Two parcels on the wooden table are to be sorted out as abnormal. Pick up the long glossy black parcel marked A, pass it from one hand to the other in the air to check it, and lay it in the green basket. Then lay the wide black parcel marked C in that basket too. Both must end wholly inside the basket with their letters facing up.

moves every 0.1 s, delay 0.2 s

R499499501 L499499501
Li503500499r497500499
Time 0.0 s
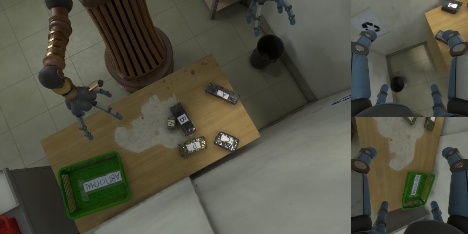C581 R414745293530589467474474407196t500390679i609500679m500609679r391500679e374714414 L615744405531575441433473431195t500610679i610500679m500390679r390500679e493714467

Li513500495r487500495
Li523500489r477500489
Li529500483r471500483
Li523500484r477500484
hold
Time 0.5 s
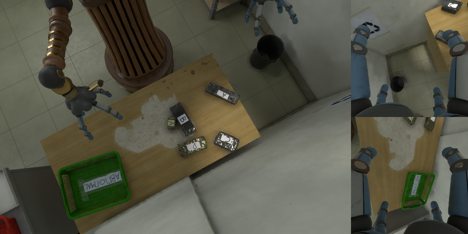C581 R414745293530589467474474407196t500390679i609500679m500609679r391500679e374714414 L615744405531575441433473431195t500610679i626500672m500390679r374500672e494714467

Li507500494r493500494
hold
Lt500499500m500501500
R500498500499499500500t500506500i494500500m500494500r506500500 L497499498t500494500m500506500
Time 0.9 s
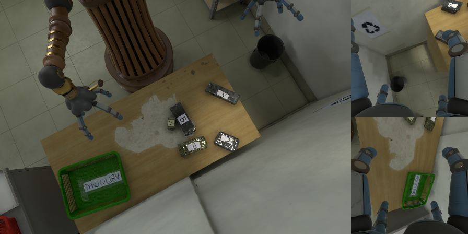C581 R414745293530589467474474407196t500390679i609500679m500609679r391500679e374714414 L615744405531575441433473431195t500610679i646500658m500390679r354500658e494714467

R502494500499497501500t500512500i489500500m500489500r511500500 L494498493t500489500m500512500
R506487501498494502500t500511500i489500500m500489500r511500500 L487497485501499501500t500489500m500512500
R511480501497490503500t500509500i489500500m500489500r511500500 L481497477503498502500t500491500m500511500
R515474500495487505500t500506500i489500500m500489500r511500500 L476496469503497503500t500494500m500511500
R517469499494484506500t500505500i489500500m500489500r511500500 L471496462503497504500t500495500m500511500
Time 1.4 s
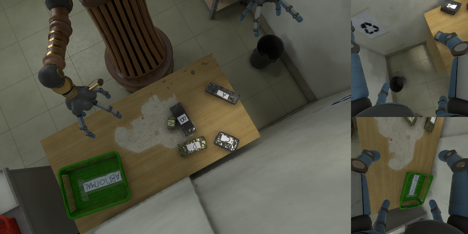C581 R415743293530589467479472406179t500401679i599500679m500599679r401500679e375714413 L613744402531575442433473430178t500599679i646500657m500401679r354500657e492714468

R519467500495483506500t500505500i489500500m500489500r511500500 L469496460504497504500t500495500m500511500
R520466500495483505500t500507500i489500500m500489500r511500500 L469495460504497503500t500493500m500511500
R519467500494484505500t500508500i489500500m500489500r511500500 L469495460503497503500t500492500m500512500
R519466501494483506500t500508500i491500500m500491500r509500500 L469495460503497504500t500492500m500512500
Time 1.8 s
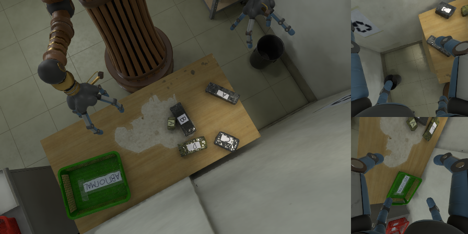C581 R423730293531589467504464407158t500408679i586500679m500586679r414500679e378714406 L601743387529580448438474426158t500591679i646500657m500414679r354500657e490714468

R519466501495483506500t500508500i496500500m500496500r504500500 L469495460504497504500t500492500m500512500
R519466500495483506500t500509500i497500500m500497500r503500500 L470496460504497504500t500492500m500512500
R519467500494483506500t500498500 L470496460503497504500t500492500m500512500
R519467500494484506500t500505500i485500499m500485499r515500499 L469496461503497504500t500492500m500512500
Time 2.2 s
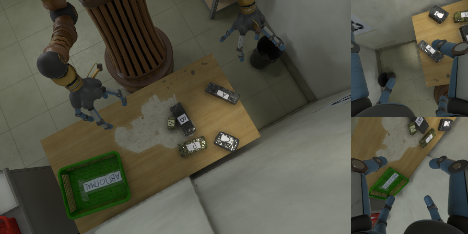C581 R432715293531589467531457415138t500418679i575500679m500575679r425500679e383713397 L587741369528584454444475421134t500582679i646500657m500428679r354500657e490714464

R515473501496487504500t500500499i499500500m500499500r501500500 L475496469503498503500t500492500m500505500
R509482501498492502500t500505500 L484497481502499502500t500489500m500505500
R505489501498495502500t500504500i500500499m500500499r500500499 L490498489501499501500t500489500m500502500
R504490502498496501500t500503500i503500500m500503500r497500500 L491498491501499501500t500488500
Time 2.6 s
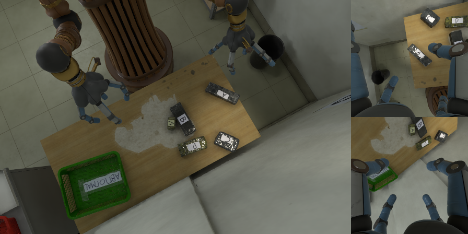C581 R440702292531589467553455428124t500423679i567500679m500567679r433500679e388710386 L575740353525588460449477417111t500572679i646500657m500441679r354500657e493713456

R505490501498495501500e499497488 L491498491t500493498i497500502m500512497r502500502
R505491500499495501500e492496484 L492498491501500501500t500498500i499500500m500501500r501500500
R504492500499496501500i502500500e487495482 L493498491t500499500i501500499
R503492500499497501500e484495482 L493498492500499501500r499500499
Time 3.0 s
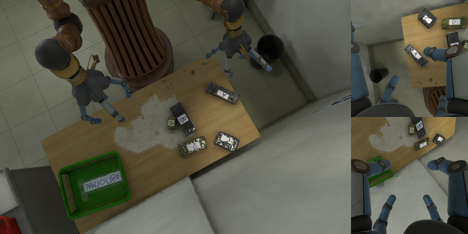C581 R443697292532589467560454434126t500426679i572500679m500572679r428500679e389709382 L571740348525589462451477416094t500558679i645500658m500445679r354500658e493713453

R501495501499498501500e484496485 L494499494500499501500m500497500r495500496
Re490498491 Lr495500496
hold
hold
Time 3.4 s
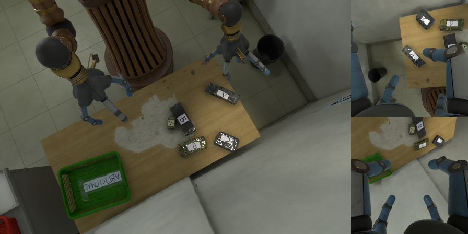C581 R444694292531589467564454438127t500426679i574500679m500573679r427500679e383707376 L568740344524590463452478415094t500557679i647500657m500444679r357500660e494712451

R500499502500499500500
hold
hold
hold
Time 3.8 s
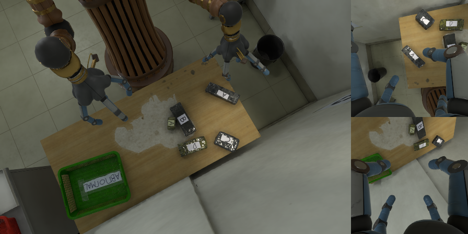C581 R444694292531589467564454438127t500426679i574500679m500573679r427500679e382707375 L568740344524590463452477415094t500557679i646500657m500443679r355500659e494712450

L499499501
R499498502
L499498502
hold
L499499501
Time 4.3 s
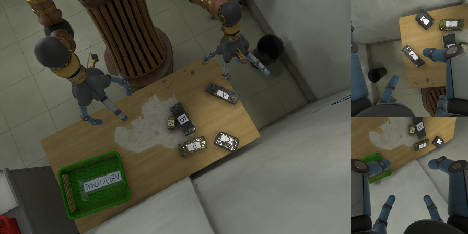C581 R444694292532589467564454438127t500426679i574500679m500573679r427500679e382707375 L568740344524590463452477415094t500557679i646500657m500443679r355500659e494712450

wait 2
R499501502 L499501501
R499505502e497505498 L499505501e501505497
R500511501e497511496 L500511501e501512497
R499516500e500517496 L500516501e501517497
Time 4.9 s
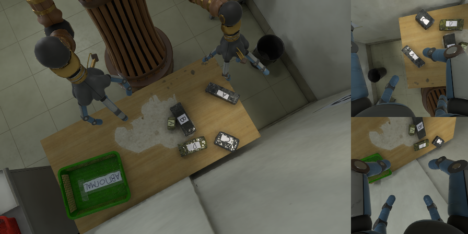C581 R444694292532589467564454438127t500426679i574500679m500573679r427500679e382707375 L568740344524590463452477415094t500557679i646500657m500443679r355500659e494712451

R499520501e501520499 L500520501e501520498
R500525501e500522502 L499525501e501521499
R500525501e499522503 L499525501e500521500
R499522502e500520501 L499522501e501520499
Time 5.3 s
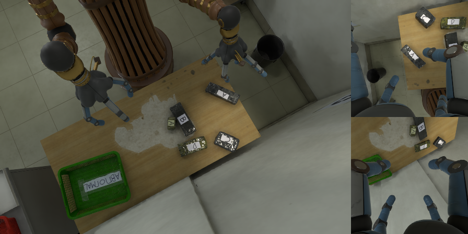C581 R444702292532589467564454438127t500426679i574500679m500573679r427500679e381714375 L568747344524590463452477415094t500557679i646500657m500443679r355500659e494719450

R499519502e500520499 L499520502e501520498
R499519501e500520498 L500520502e501520497
R499519501e500519497 L500518501e501520497
R500519501e500519498 L499518500e502520497
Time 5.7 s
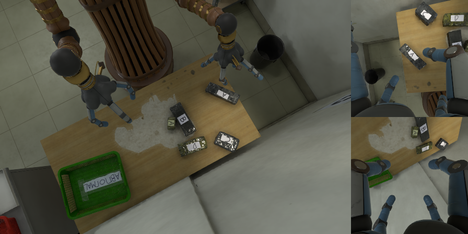C581 R444712292532589467564454438127t500426679i574500679m500573679r427500679e381724376 L568757344524590463452477415094t500557679i646500657m500443679r355500659e494728451

R500520501e501520499 L499520501e501520498
R499519501e501520498 L500519501e501520498
R499519501e500520497 L499519501e501520497
R499519501e500520497 L499519501e501520497
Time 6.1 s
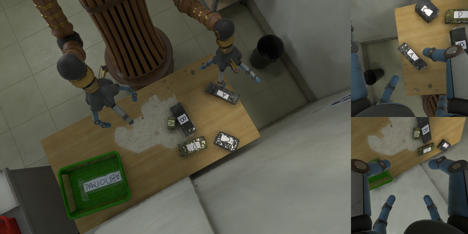C581 R444721292532589467564454438127t500426679i574500679m500573679r427500679e381733376 L568766344524590463452478415094t500557679i646500657m500443679r355500659e494737451

R500520501e500520499 L499521501e501520498
R500519501e500519499 L500520501e502519498
R499519501e500519499 L500519501e501519498
R499519501e500519498 L500518501e501519497
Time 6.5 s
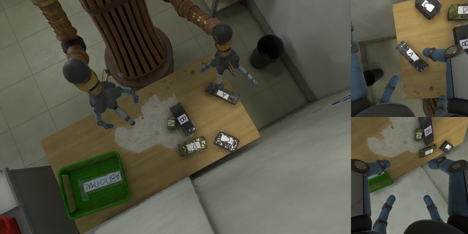C581 R444730292532589467564454438127t500426679i574500679m500573679r427500679e381742376 L567775344524590463452477415094t500557679i646500657m500443679r355500659e494746451

R500519502e500520498 L499519501e501520498
R500518501e501520498 L499518501e502520498
R499515501e501519495 L499516501e502520497
R499511501e500515493 L500511501e502517496
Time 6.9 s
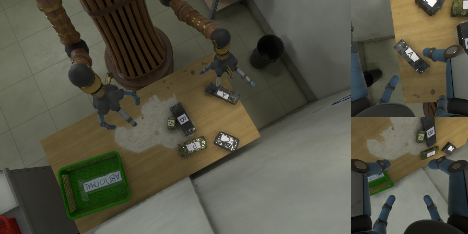C581 R444739292532589467564454438127t500426679i574500679m500573679r427500679e381750376 L568784344524590463452477415094t500557679i646500657m500443679r355500659e494755451

R499505501e500508495 L500505501e502509496
R500501501
hold
hold
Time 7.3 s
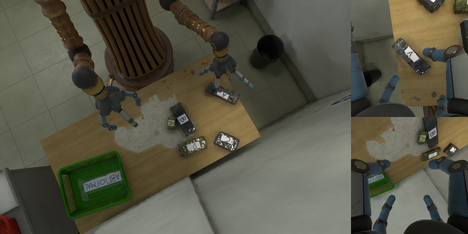C581 R444744292531589467564454438127t500426679i574500679m500573679r427500679e381757374 L568789344524590463452478415094t500557679i646500657m500443679r355500659e494762450

hold
hold
L498503501502500500500
L496508501504499501500
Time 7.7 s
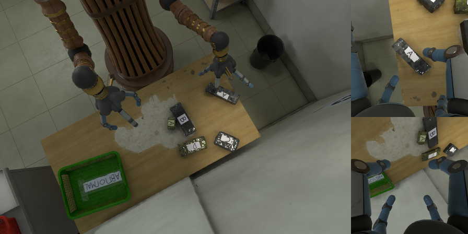C581 R444744292532589467564454438127t500426679i574500679m500573679r427500679e381757375 L568789344524590463452477415094t500557679i646500657m500443679r355500659e494762450

L493515500506499502500
L490522501509498503500
L487528501511498505500
L486531501513498505500
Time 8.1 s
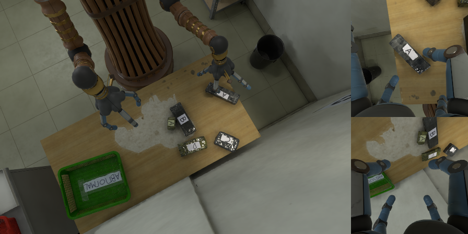C581 R444744292532589467564454438127t500426679i574500679m500573679r427500679e381757375 L565795345522593470453483413094t500557679i646500657m500443679r355500659e494762449

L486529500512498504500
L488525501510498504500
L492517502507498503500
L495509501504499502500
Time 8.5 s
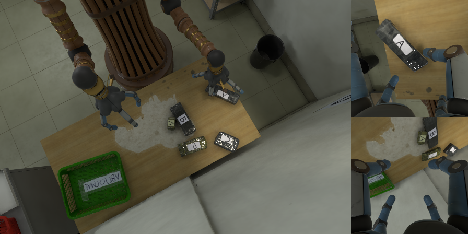C581 R444744292531589467564454438127t500426679i574500679m500573679r427500679e381757375 L559808345517598488457496410094t500557679i646500657m500443679r355500659e496760443

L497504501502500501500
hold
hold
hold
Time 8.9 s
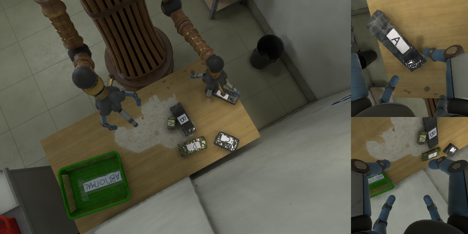C581 R444744292532589467564454438127t500426679i574500679m500573679r427500679e381757375 L558812346514599494458500409094t500557679i646500657m500443679r355500659e496759440

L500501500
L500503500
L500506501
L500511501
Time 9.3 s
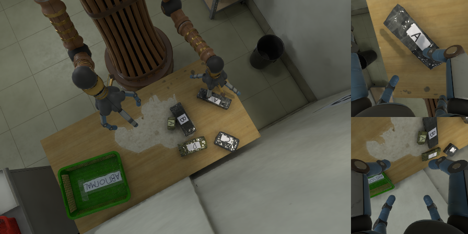C581 R444744292532589467564454438127t500426679i574500679m500573679r427500679e381757375 L558813346514599494458500409094t500557679i646500657m500443679r355500659e496759440

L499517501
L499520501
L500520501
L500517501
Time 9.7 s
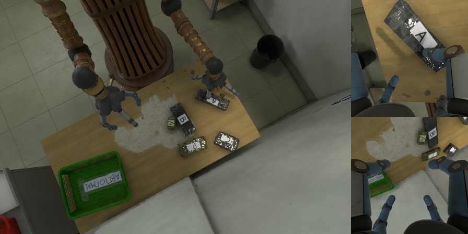C581 R444744292532589467564454438127t500426679i574500679m500573679r427500679e381757375 L558819345514599494458500409094t500557679i646500657m500443679r355500659e496760440

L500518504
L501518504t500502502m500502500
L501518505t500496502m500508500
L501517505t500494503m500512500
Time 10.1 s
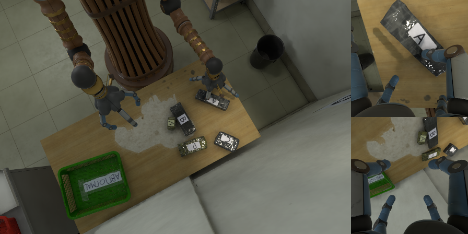C581 R444744293532589467564454438127t500426679i574500679m500573679r427500679e381757375 L557821344513599489458496410090t500553676i646500657m500443679r355500659e496760441

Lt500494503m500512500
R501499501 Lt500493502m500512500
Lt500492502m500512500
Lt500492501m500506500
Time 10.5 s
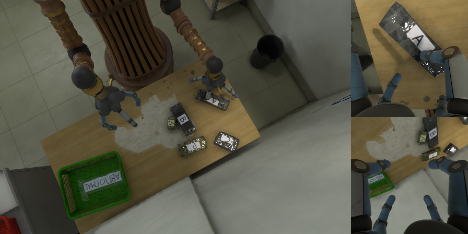C581 R444744292532589467564454438127t500426679i574500679m500573679r427500679e381757375 L557821343512598487457493410074t500548677i646500657m500455679r355500659e496760442

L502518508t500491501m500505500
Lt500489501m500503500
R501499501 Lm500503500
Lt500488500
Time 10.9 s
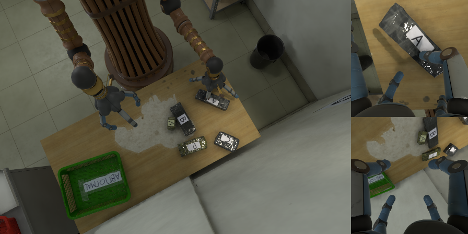C581 R444744292532589467564454438127t500426679i574500679m500573679r427500679e381757375 L557821343512598486457493410063t500546678i646500657m500464679r355500659e496760442

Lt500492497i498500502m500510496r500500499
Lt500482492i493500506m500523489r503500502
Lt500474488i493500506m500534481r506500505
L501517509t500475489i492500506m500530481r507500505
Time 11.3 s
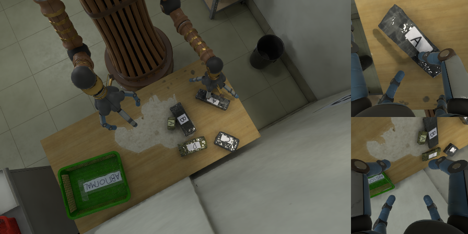C581 R444744292532589467564454438127t500426679i574500679m500573679r427500679e381757375 L557821343512598486457493410052t500542678i646500658m500470677r357500660e496760442

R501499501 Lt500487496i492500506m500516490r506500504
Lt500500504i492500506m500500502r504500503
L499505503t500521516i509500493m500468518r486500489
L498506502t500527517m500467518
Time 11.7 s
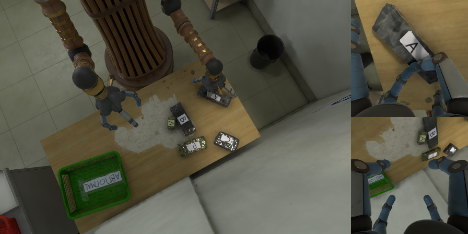C581 R444744292532589467564454438127t500426679i574500679m500573679r427500679e381757374 L558824345513599491458498409000t500513664i636500666m500499661r371500671e496760441

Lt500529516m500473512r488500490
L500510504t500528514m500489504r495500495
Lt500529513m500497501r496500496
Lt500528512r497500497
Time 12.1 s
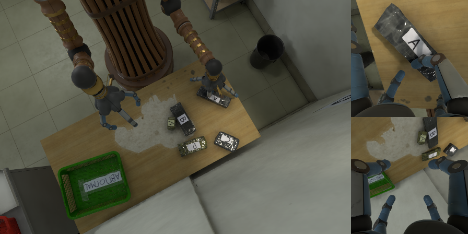C581 R444744292532589467564454438127t500426679i574500679m500573679r427500679e381757375 L558823345514599492458499409032t500520669i645500658m500468678r358500661e496760441

L499511501t500526511r494500495
L499508501t500527511r497500497
L498504501t500529511m500498500r495500496
L496497500t500534510m500492500r497500497
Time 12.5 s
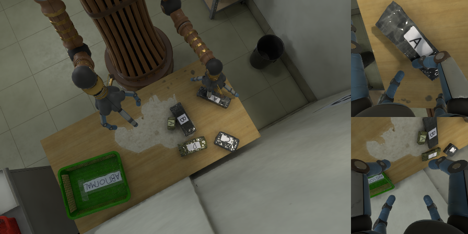C581 R444744292532589467564454438127t500426679i574500679m500573679r427500679e381757374 L558823345514599492458499409037t500523669i646500658m500466679r358500661e496760441

L494490499t500539507m500487500
L488487497t500538503m500483500
L482485495t500520499m500483500
R498499502 L478488494t500495500
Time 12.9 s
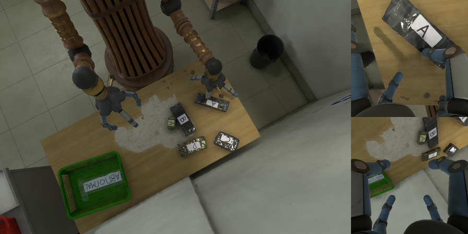C581 R444744292531589467564454438127t500426679i574500679m500573679r427500679e381757374 L556819345514599493458499409084t500561679i646500658m500458679r355500658e496760441

L476493493501499500500t500485500
L481497494502499500500t500485500
L487498495
L494499498t500497500
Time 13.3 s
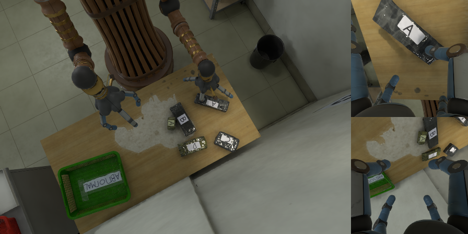C581 R444744292532589467564454438127t500426679i574500679m500573679r427500679e381757375 L547815342514599494459501409098t500562679i646500658m500444679r354500658e494760440

hold
R500499502
hold
hold
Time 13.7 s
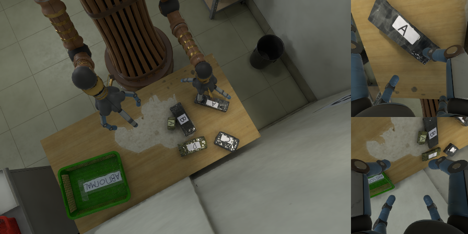C581 R444744292532589467564454438127t500426679i574500679m500573679r427500679e381757375 L544815341515599495459502409094t500557679i646500658m500443679r354500658e494760440

L498500498500499500500
L497501493499498500500
L495502486499496500500
L493504479499493500500
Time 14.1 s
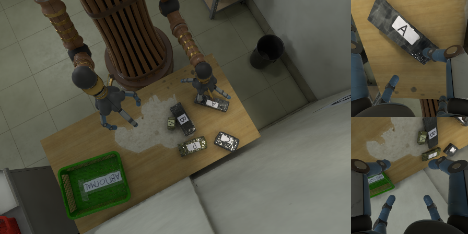C581 R444744292532589467564454438127t500426679i574500679m500573679r427500679e381757375 L544815340514599495460501408094t500557679i646500658m500443679r354500658e494760439

L492509478499493500500
L493514482499495500500
L496517489499497500500
L498517496
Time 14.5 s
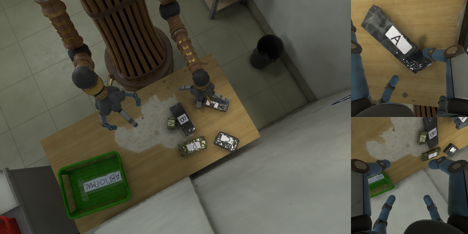C581 R444744292532589467564454438127t500426679i574500679m500573679r427500679e381757375 L541819331515599496468501405094t500557679i646500658m500443679r354500658e494757433

L499512500
L499507501499500500500
L500503501
hold
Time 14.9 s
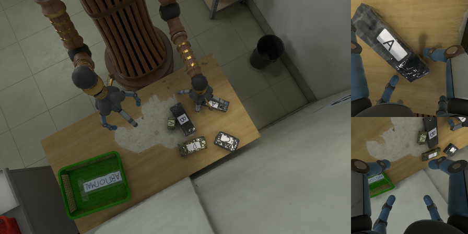C581 R444744292532589467564454438127t500426679i574500679m500573679r427500679e381757375 L540825329515599496470500405094t500557679i646500658m500443679r354500658e494757430

hold
Lt500499500m500502500
Lt500493500m500507500
Lt500488500m500512500
Lt500488500m500512500
Lt500488500m500512500
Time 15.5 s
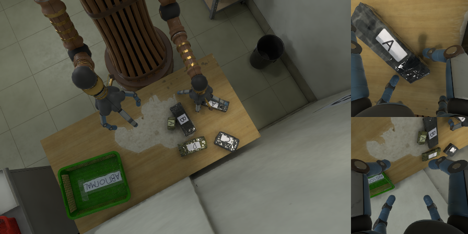C581 R444744292532589467564454438127t500426679i574500679m500573679r427500679e381757375 L540826329515599495470500404090t500555679i646500658m500445679r354500658e494757431

Lt500488500m500512500
Lt500495499m500507498r501500501
Lt500487494i497500503m500521491r506500505
Lt500477488i493500506m500535481r508500506
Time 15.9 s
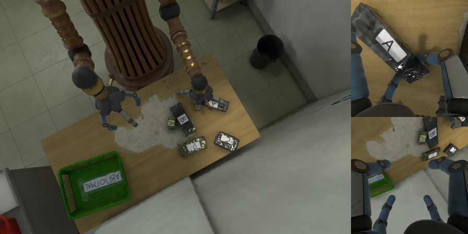C581 R444744292532589467564454438127t500426679i574500679m500573679r427500679e381757375 L540826329515599495470500405064t500541679i646500658m500457680r354500658e494757431

Lt500473486i491500508m500539478r508500506
Lt500472486i492500507m500540478r508500506
R500499501 Li492500506m500540479r508500506
Li493500505r508500505
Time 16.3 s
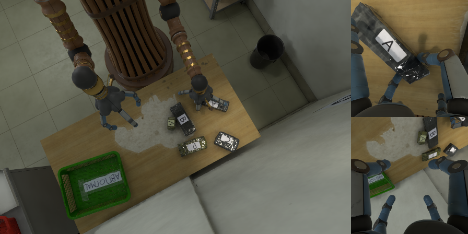C581 R444744292532589467564454438127t500426679i574500679m500573679r427500679e381757375 L540826329515599495470500405061t500540678i640500663m500459678r361500663e494757431

Li494500504r508500505
Li494500504r508500505
Li495500503r508500505
L500496501i496500503r509500505
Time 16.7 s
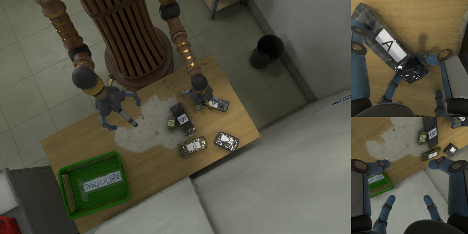C581 R444744292532589467564454438127t500426679i574500679m500573679r427500679e381757375 L540826329515599495470500405061t500540678i631500669m500459678r371500670e494757431

R501498502 L500492501i497500502r508500504
R502495502500499500500e493496491 L499484501
R503494501499498500500e488495486 L499475501i502500499r504500502
R503493501499497501500e487494484 L499469500i502500499
